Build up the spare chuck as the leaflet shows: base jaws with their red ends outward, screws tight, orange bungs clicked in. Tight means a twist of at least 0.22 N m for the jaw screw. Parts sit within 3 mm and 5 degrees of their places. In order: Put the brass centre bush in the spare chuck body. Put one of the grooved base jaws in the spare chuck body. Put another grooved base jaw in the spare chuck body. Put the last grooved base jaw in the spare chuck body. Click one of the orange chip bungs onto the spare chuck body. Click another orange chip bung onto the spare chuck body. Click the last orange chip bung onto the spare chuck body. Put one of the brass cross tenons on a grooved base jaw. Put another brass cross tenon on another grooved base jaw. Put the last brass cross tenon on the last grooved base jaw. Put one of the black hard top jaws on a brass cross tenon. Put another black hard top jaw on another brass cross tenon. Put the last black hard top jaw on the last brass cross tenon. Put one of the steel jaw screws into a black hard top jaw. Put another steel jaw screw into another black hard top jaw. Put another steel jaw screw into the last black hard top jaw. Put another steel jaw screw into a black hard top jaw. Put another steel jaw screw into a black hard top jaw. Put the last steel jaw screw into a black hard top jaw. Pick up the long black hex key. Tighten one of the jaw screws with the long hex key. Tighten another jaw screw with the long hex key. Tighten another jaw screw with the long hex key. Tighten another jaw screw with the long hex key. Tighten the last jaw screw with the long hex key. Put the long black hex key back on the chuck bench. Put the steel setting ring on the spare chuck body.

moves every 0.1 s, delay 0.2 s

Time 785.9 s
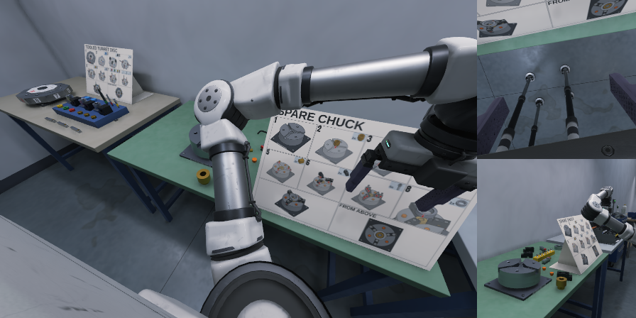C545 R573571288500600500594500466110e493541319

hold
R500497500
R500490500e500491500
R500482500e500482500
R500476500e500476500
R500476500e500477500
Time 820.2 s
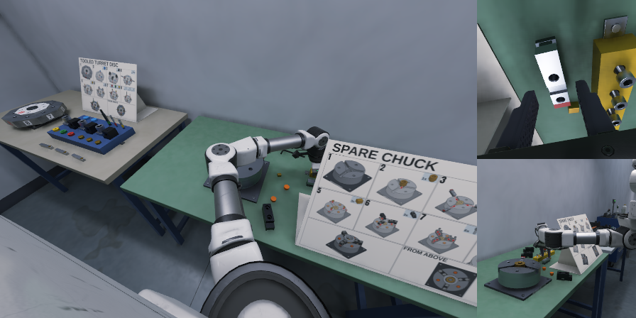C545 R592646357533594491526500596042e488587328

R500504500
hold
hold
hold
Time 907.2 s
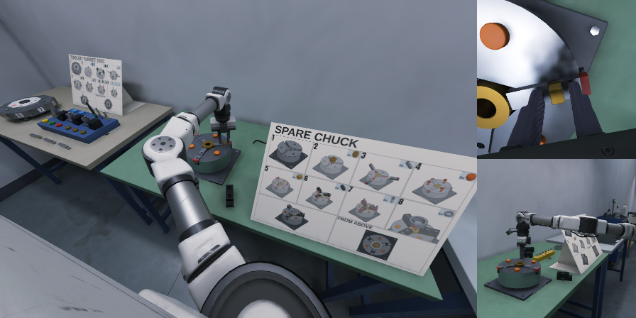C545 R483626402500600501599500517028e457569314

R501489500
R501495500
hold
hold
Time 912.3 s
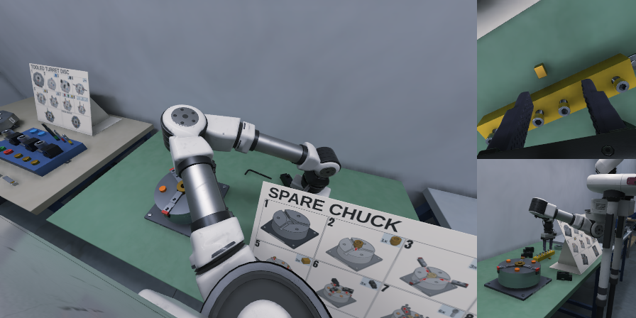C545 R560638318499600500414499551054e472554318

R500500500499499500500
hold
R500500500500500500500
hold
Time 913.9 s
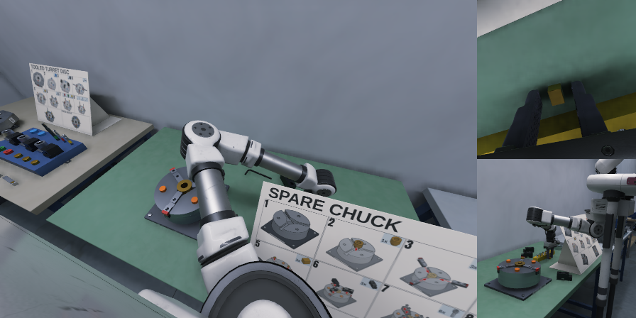C545 R562655315500600500410500544034e477566323

hold
R500500500500500500466
hold
R500500500
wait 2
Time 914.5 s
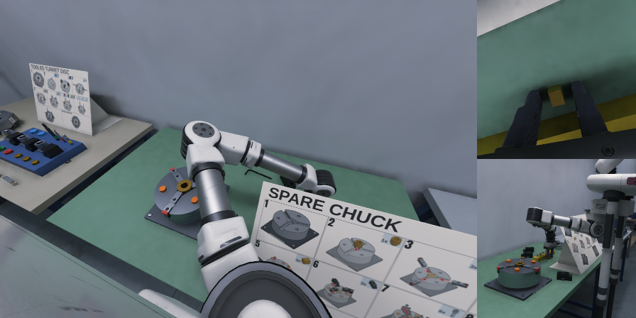C545 R562655315500600500410500544034e477566323

hold
hold
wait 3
R500497500
R500492500
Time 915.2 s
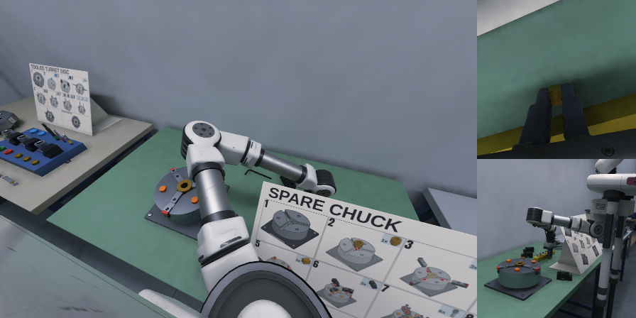C545 R562655315500600500410500544013e477566323

R500480500
R499470501
R494462503500497500500
R486461506500494500500
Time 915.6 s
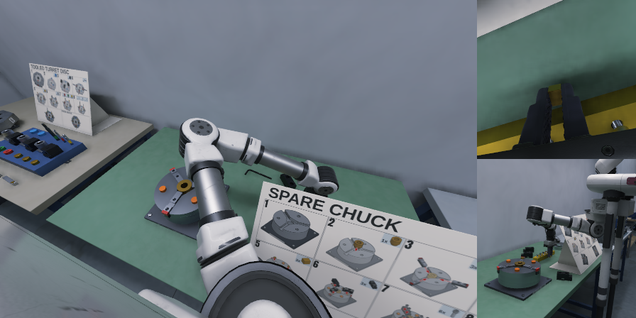C545 R562650315500600500410500544013e476564323

R470468513500486500500
R455477520499479500500
R445483524499473500500e451492465
R441485525500469500500e448507463
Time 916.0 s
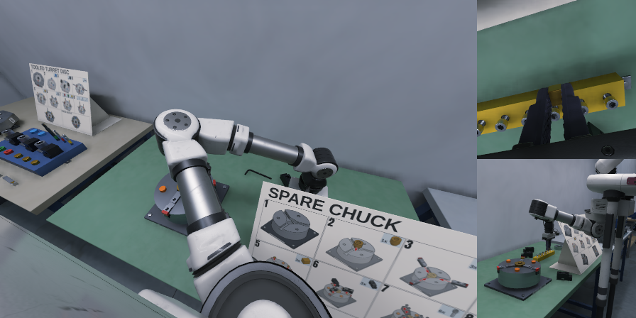C545 R554635319500600501405500531013e468555316

R439486524500466501500e450509461
R438486522500463501500e458501458
R437486520500460501500
R436486518500458501500
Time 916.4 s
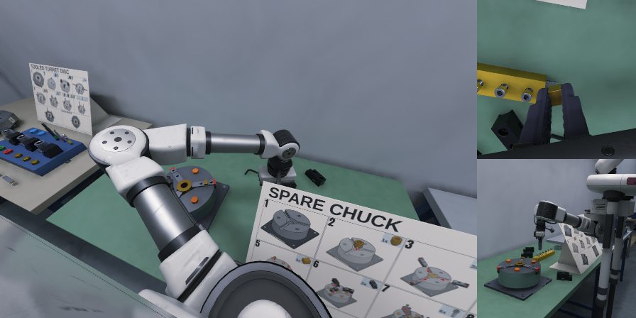C545 R529629329501600500401501486013e447555300

R436487517500456500500e473495456
R435489515500454500500e474507459
R435491513500452500500e479506462
R434492513500451501500e485498464
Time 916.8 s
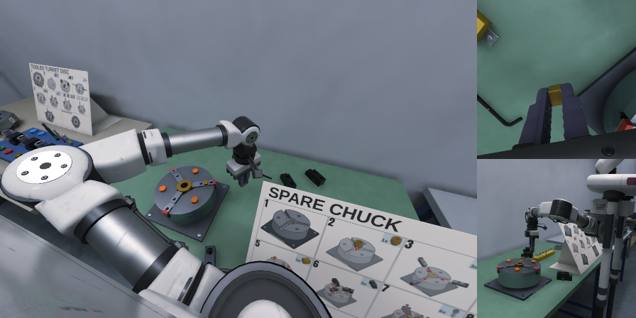C545 R503623336501600500427501431013e434552282

R434494513500452501500
R434496513500453501500
R435497514500455500500
R435499516500458500500
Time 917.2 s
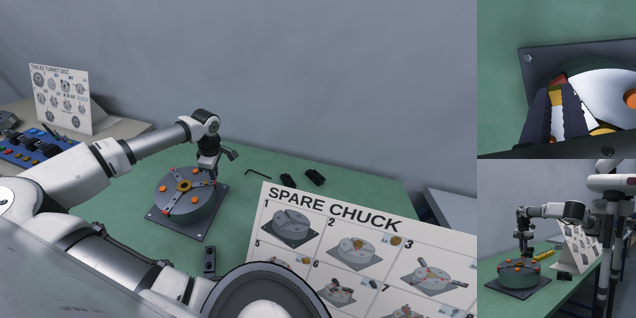C545 R475620341501600500488500401013e427553266

R436501517500461501500
R440502518500465501500
R453501515500474501500
R468501510500483501500
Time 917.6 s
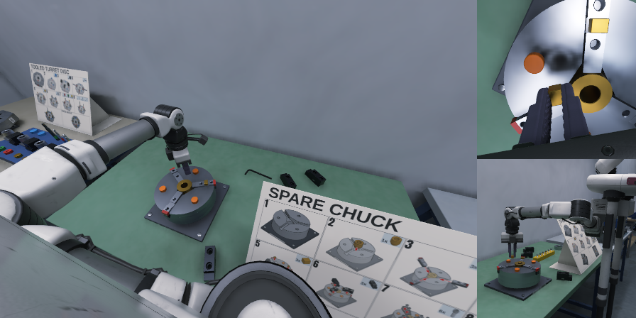C545 R448620348500600500546499411013e426551260

R485501506501492501500
hold
R500500500500500500500
hold
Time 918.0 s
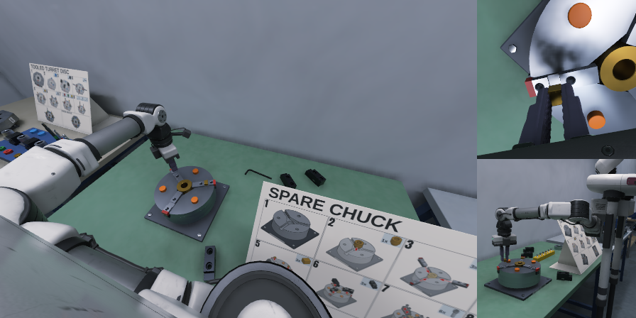C545 R437621351500600500565500424013e426552261

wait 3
R501500500
R501501500
hold
hold
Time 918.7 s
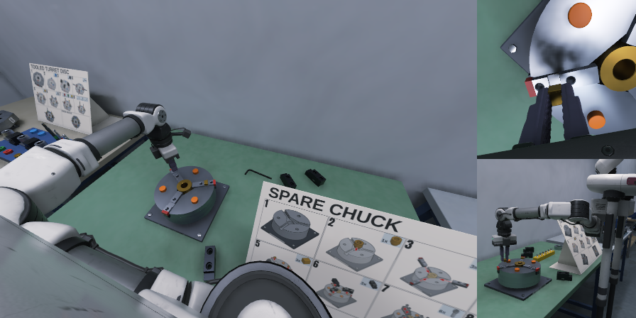C545 R437621351500600500565500424013e426552261

hold
R499503501
R498507501e498506500
R498510500e497509500
R498509500
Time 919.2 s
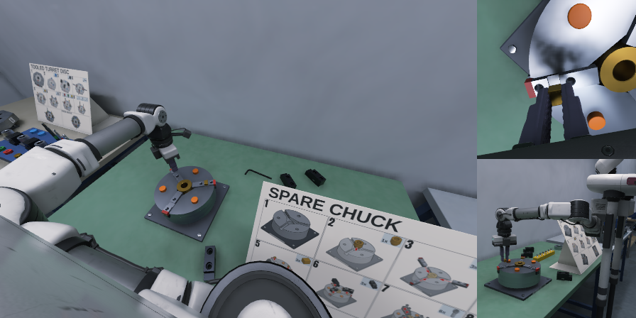C545 R437621351500600500564500424013e426552262

hold
hold
R500500500
hold
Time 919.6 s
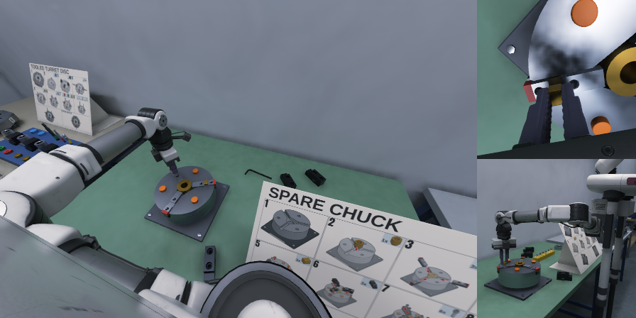C545 R436624351500600500564500424013e425555262

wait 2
R500501500
hold
R500502500
R500503500501500499500
R500506499
R500507499
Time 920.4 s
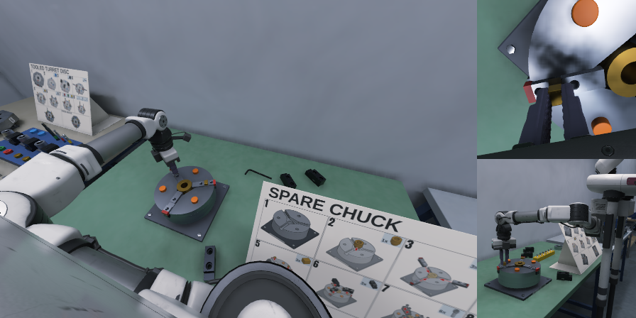C545 R436625351500600500564500424013e425555262

R500506500
R500505500
hold
hold
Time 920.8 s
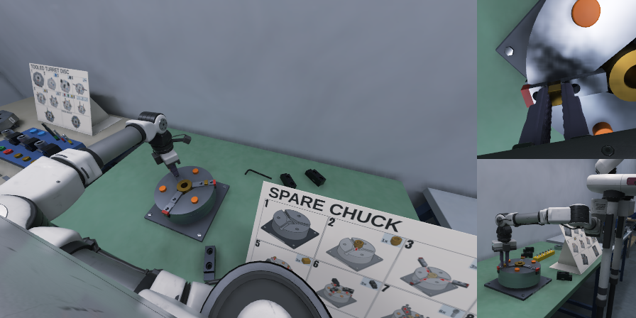C545 R436627351501600501564500424013e424556261

hold
R499500500
hold
hold
R500500500
R500500500500500500515
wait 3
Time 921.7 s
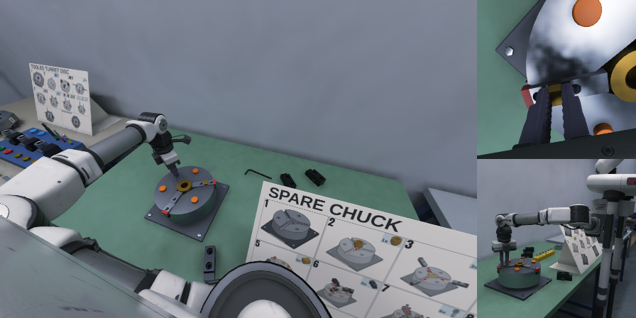C545 R436628351501600501564500424013e424556261

hold
hold
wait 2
R501495500
R503488501500500501500
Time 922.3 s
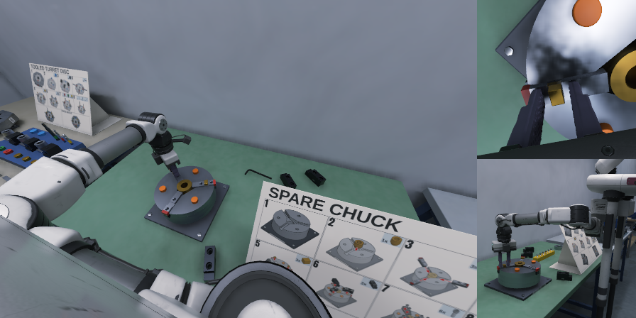C545 R436628351501600501564500424028e424556261

R511481506499501502500
R522479513498503502526
R536482524497504503500
R543487534496505505500
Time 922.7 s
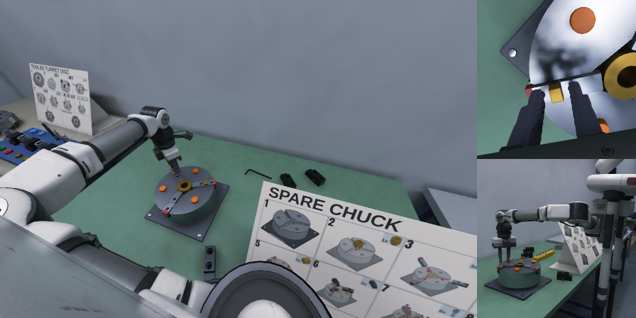C545 R439622353499600500564500423028e425554262

R539491545496506505500
R528492550497506505500
R515494543498504503500
R505495531499502502500
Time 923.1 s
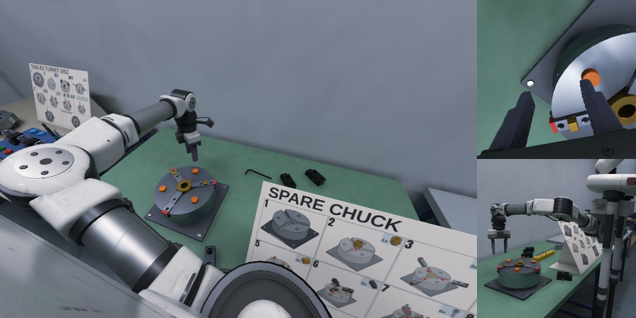C545 R454617368493600495558500418054e434550280

R499498516
hold
hold
R500500500
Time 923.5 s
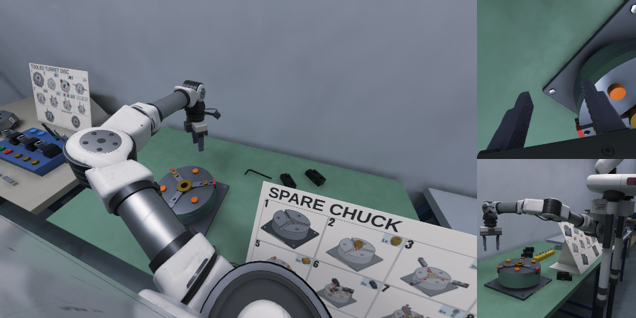C545 R457615379490599493555500417054e442552294

hold
B499498500
B498494500
B497488500
B496483500
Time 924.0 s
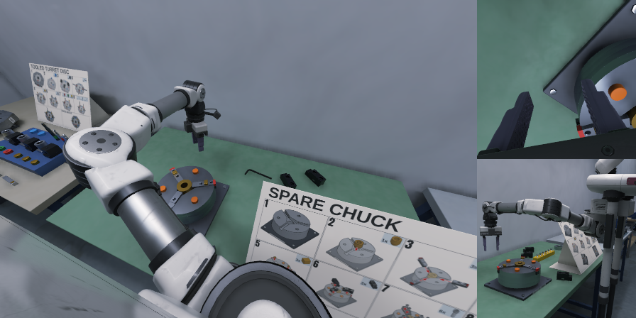C545 R457615379490599494555500417054e442552294

B494479500
B493475500
B492470500
B492467500
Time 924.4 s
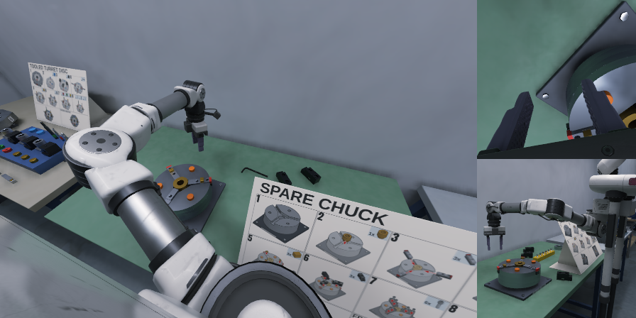C545 R457615379490599494555500417054e442552294

B491464500
B490461500
B489458500
B488457500
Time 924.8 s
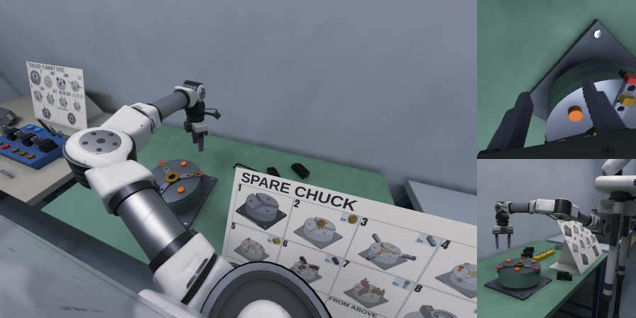C545 R457615379490599494555500417054e442552294

B488455500
B488454500
B488454500
B488455499
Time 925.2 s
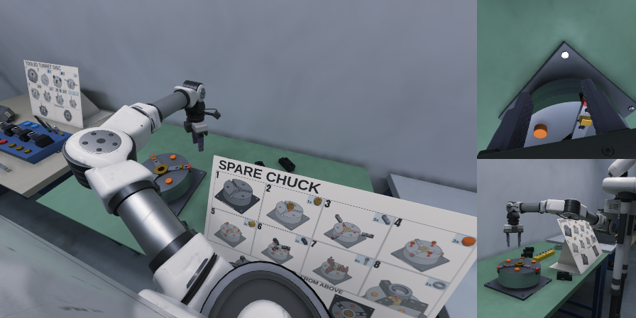C545 R457615379490599494555500417054e442552294

B488456499
B489457500
B489458500
B490460500
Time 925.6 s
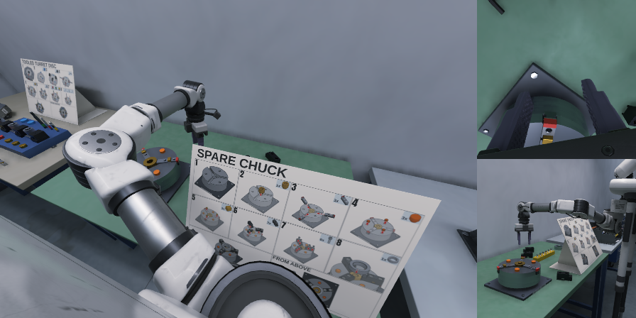C545 R457615379490599494555500417054e442552294

B490463500
B491467500
B492471500
B493474500
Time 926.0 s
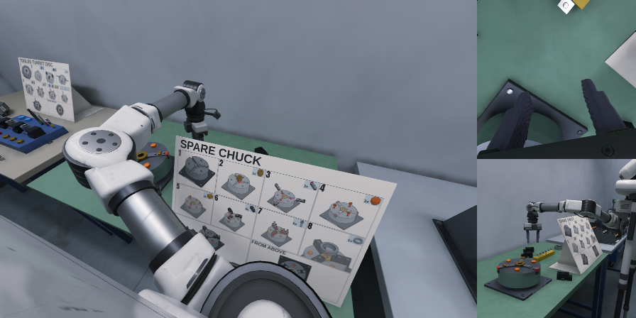C545 R457615379490599494555500417054e442552294

B495478500
B496483500
B497488500
B498493500
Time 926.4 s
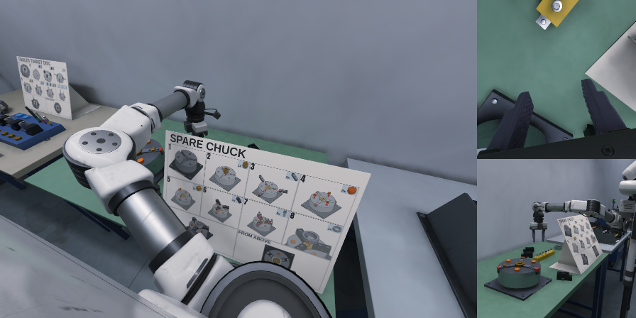C545 R457615379490599494555500417054e442552294

hold
B500498500
B500495500
B499491500
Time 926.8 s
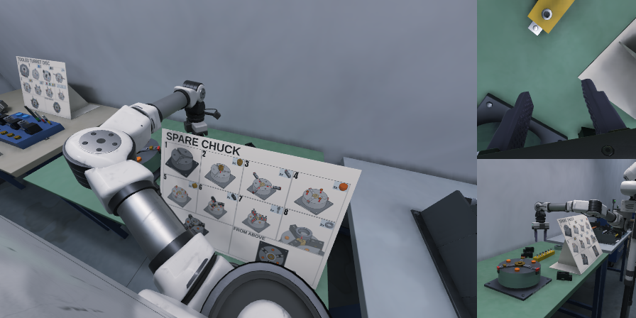C545 R457615379490599494555500417054e442552294

B499488500
B499485500
B500482500
B500479500
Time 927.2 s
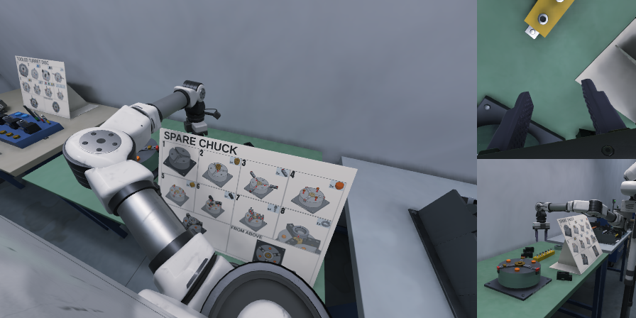C545 R457615379490599494555500417054e442552294

B499476500
B499473500
B499470500
B499468501
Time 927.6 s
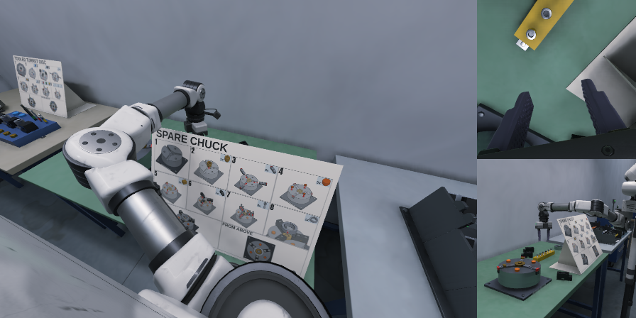C545 R457615379490599494555500417054e442552294

B499466501
B499464500
B499461500
B498459500
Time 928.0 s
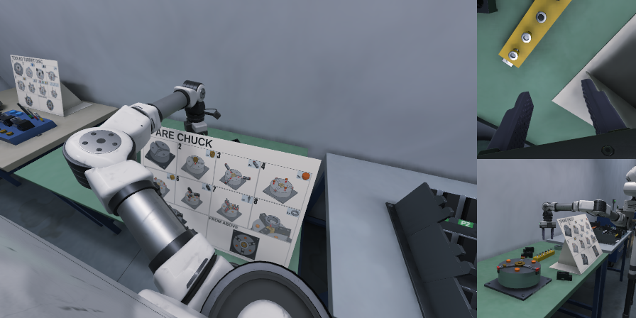C545 R457615379490599494555500417054e442552294

B498458500
B498457500
B499455501
B499454501
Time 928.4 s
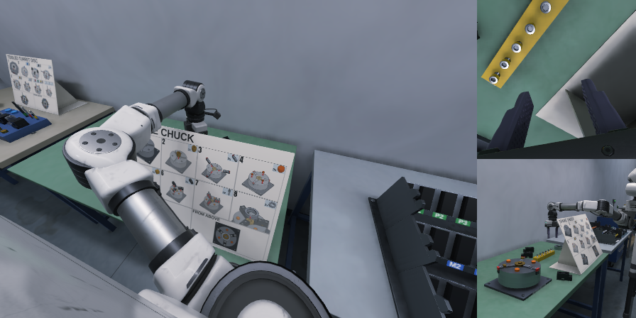C545 R457615379490599494555500417054e442552294

B499453500
B498453500
B498452500
B498452501
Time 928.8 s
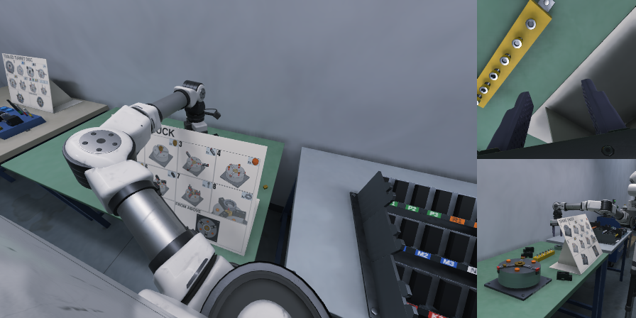C545 R457615379490599494555500417054e442552294

B499452500
B499453500
B499453500
B498454501
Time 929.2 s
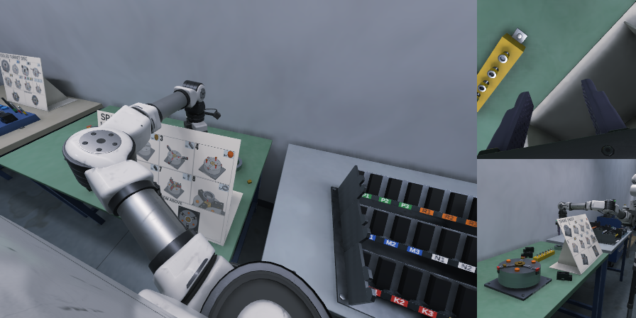C545 R457615379490599494555500417054e442552294

B498455501
B498456500
B499458500
B499459500
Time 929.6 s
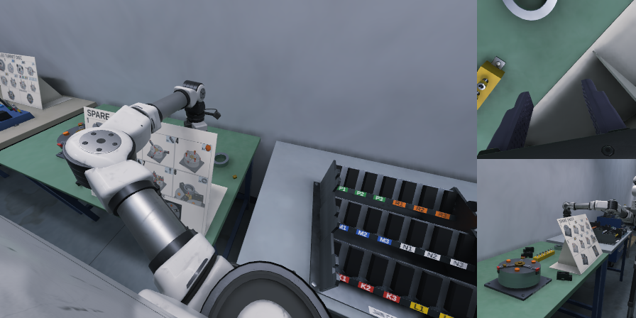C545 R457615379490599494555500417054e442552294

B499461500
B499463500
B499466501
B499468501
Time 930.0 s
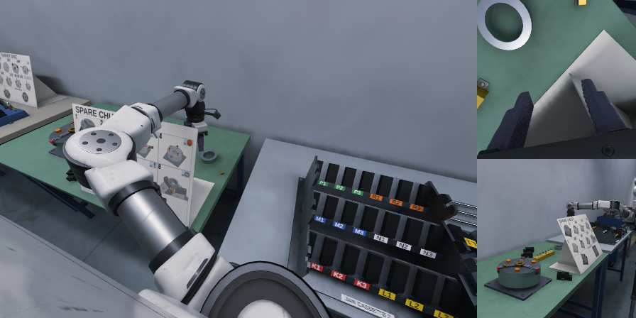C545 R457615379490599494555500417054e442552294

B499470500
B499473500
B499476500
B499479500
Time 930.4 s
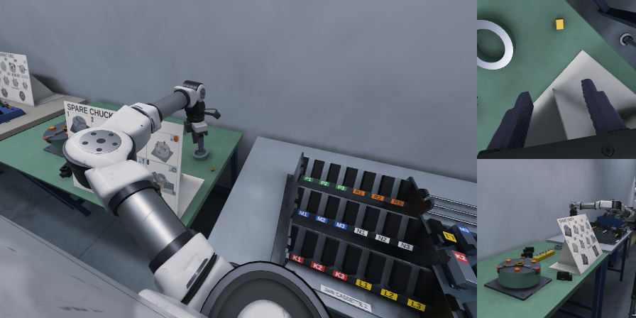C545 R457615379490599494555500417054e442552294

B499481500
B500484500
B500488500
B500492500
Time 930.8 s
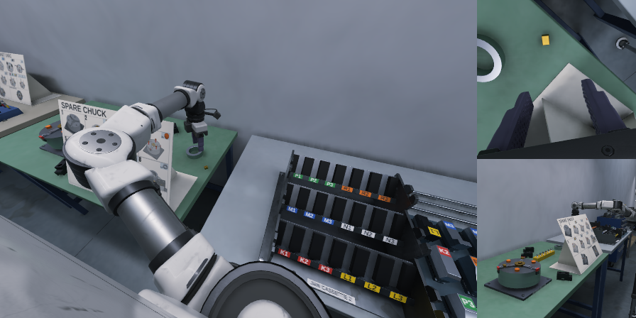C545 R457615379490599494555500417054e442552294

B500495500
hold
hold
hold
